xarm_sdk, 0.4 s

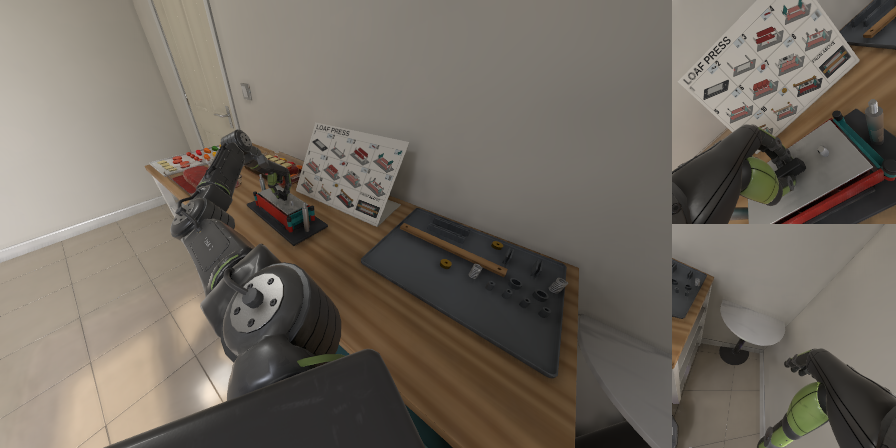R 279 -285 366, 0 0 -100, 100 0 0, 96, tips 15 -12 123, 21 106 124, 4 106 125, -13 107 122, -28 104 102. L 94 813 96, 0 0 -100, -91 -42 0, 9, tips 15 -34 124, 24 -57 125, 7 -58 125, -10 -43 56, -22 -42 51. Base. Head 71 37. Camera 47 85 497, 26 75 -61, 94 -33 0
right.set_servo_cartesian([278.7, -284.5, 365.8, -180.0, 0.1, 90.0])
right.set_gripper_position(850)
right.move_thumb(15.0, -12.1, 123.1)
right.move_index(21.1, 105.7, 124.2)
right.move_middle(4.0, 106.3, 125.3)
right.move_ring(-12.5, 106.7, 121.6)
right.move_little(-28.1, 104.4, 102.2)
left.set_servo_cartesian([94.3, 813.0, 96.3, -179.8, -0.1, -65.2])
left.set_gripper_position(77)
left.move_thumb(15.1, -33.9, 124.0)
left.move_index(24.0, -57.4, 125.2)
left.move_middle(7.2, -57.7, 125.0)
left.move_ring(-10.1, -43.3, 55.8)
left.move_little(-22.1, -42.1, 50.6)
base.move(0.0, 0.0, 0.0)
head.move(70.9, 37.2)

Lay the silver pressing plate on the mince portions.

right.set_servo_cartesian([278.7, -284.8, 365.7, -180.0, 0.1, 90.0])
right.move_thumb(14.9, -12.0, 123.1)
left.set_servo_cartesian([94.6, 812.4, 83.0, -179.8, -0.1, -65.2])
left.set_gripper_position(0)
left.move_thumb(17.0, -54.0, 116.1)
left.move_index(21.7, -46.6, 121.1)
left.move_middle(5.3, -48.3, 120.2)
left.move_ring(-10.2, -43.6, 55.6)
left.move_little(-21.4, -41.3, 51.2)
base.move(0.1, 0.0, 0.0)
